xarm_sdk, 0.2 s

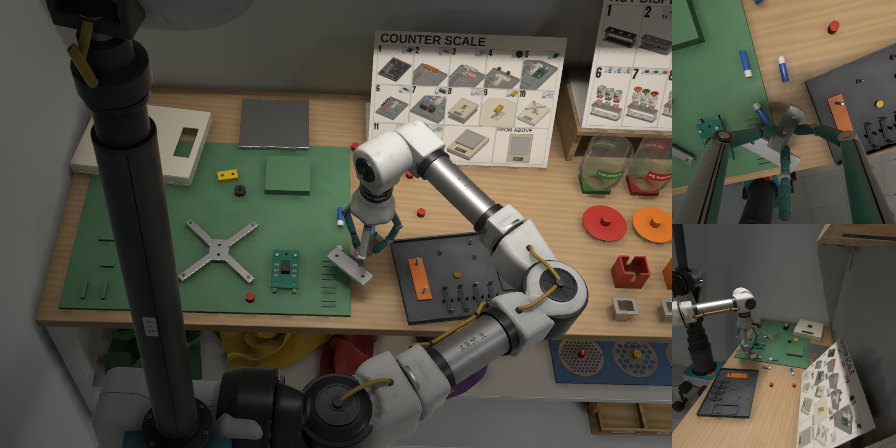R 532 -254 868, 4 2 -100, -65 -76 -4, 28, tips 0 -19 202, 18 12 199, -17 12 199. Base. Camera -349 -182 2161, 59 -1 -81, 5 -100 5
arm.set_servo_cartesian([532.2, -253.8, 868.3, -177.8, -0.9, -40.9])
arm.set_gripper_position(137)
arm.move_thumb(0.0, -18.8, 202.1)
arm.move_index(17.9, 11.8, 199.4)
arm.move_middle(-17.3, 12.3, 199.4)
base.move(0.0, 0.0, 0.0)

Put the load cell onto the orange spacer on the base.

arm.set_servo_cartesian([529.2, -332.0, 868.9, -177.1, -0.7, -58.9])
arm.set_gripper_position(67)
arm.move_thumb(0.0, 4.4, 194.5)
arm.move_index(10.3, -4.7, 194.7)
arm.move_middle(-9.3, -3.8, 194.7)
base.move(0.0, -0.2, 0.0)
